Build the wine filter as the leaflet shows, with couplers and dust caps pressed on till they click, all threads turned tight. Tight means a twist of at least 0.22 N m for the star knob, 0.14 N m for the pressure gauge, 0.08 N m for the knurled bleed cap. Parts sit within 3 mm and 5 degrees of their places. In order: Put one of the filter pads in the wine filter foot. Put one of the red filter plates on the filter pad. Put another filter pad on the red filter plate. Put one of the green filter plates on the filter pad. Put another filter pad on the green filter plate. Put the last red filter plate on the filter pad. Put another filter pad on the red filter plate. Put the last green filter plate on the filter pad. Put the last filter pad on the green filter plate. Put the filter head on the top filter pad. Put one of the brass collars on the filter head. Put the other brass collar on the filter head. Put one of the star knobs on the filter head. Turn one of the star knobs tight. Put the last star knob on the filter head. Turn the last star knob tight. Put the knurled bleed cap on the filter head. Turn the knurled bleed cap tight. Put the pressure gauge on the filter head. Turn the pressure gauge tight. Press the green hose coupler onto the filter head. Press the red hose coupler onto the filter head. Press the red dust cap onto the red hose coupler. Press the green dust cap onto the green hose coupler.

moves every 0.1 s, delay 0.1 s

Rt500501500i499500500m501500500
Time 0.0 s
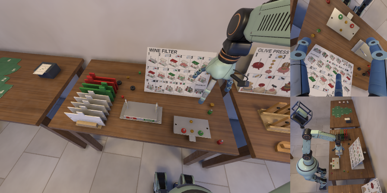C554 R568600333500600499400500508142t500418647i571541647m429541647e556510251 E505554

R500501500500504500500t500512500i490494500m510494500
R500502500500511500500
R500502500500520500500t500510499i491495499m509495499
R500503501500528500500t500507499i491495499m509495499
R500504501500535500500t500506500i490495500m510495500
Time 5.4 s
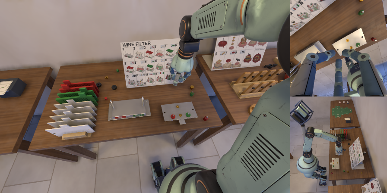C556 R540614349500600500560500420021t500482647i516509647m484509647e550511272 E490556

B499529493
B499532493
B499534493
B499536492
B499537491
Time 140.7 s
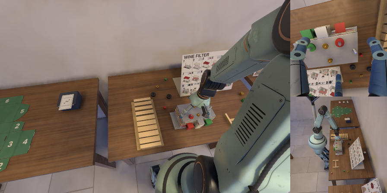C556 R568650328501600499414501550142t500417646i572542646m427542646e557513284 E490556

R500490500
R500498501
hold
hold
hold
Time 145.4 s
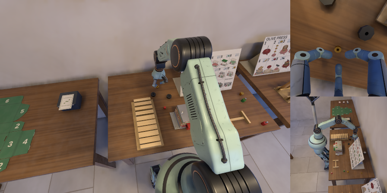C556 R524679398500600500400500500035t500475632i522513633m478513633e537562331 E490556

hold
R501509500
R503517500
R503519500
R501516500
R500515500
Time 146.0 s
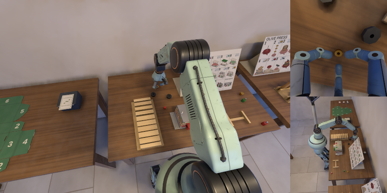C556 R525685398500600500400500500035t500475632i522513633m478513633e537566333 E490556

R500513500
R500508499
hold
R500500500
hold
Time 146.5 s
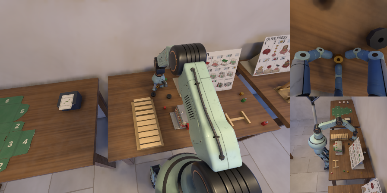C556 R525690398500600500400500500035t500475632i522513633m478513633e537569334 E490556

hold
R500501500
R500503500
R500503500
R500500500
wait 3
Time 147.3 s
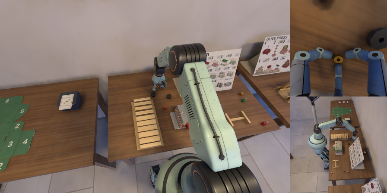C556 R525690398500600500400500500035t500475632i522512632m478513633e537570334 E490556

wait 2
Rt500505500i496498500m504498500
hold
Ri496498500m504498500
Rt500503500i496498500m504497500
Rt500503500i496498500m504497500
Rt500503500i496498500m504498500
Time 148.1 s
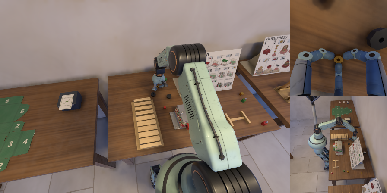C556 R525690398500600500400500500023t500480633i517510632m483510633e537570334 E490556

Rt500501500i499500500m501500500
Rt500501499i497499498m503499498
Rt500503497i494497496m506497496
Rt500504497i492495495m508496495
Ri493496496
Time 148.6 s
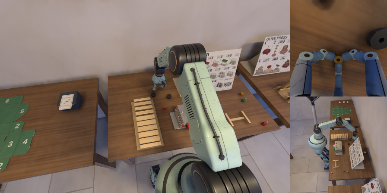C556 R525690398500600500400500500017t500483631i514508631m486508632e537570334 E490556

hold
Ri494497497
hold
Rm506496496
hold
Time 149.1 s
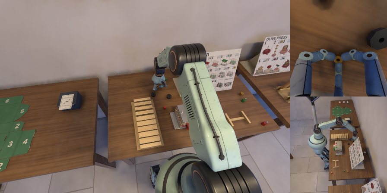C556 R525690398500600500400500500016t500483631i514508631m486508631e537570334 E490556

hold
R504489491
R509477480
R513473470
R516474464500500501500
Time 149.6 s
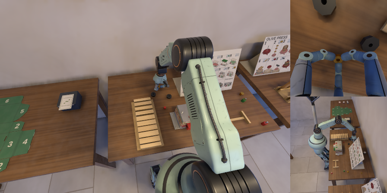C556 R528684392500600500400500500016t500483631i514508631m486507631e538563332 E490556

R517473460
R516474459
R516474459499500499500
R516474459
R516474459
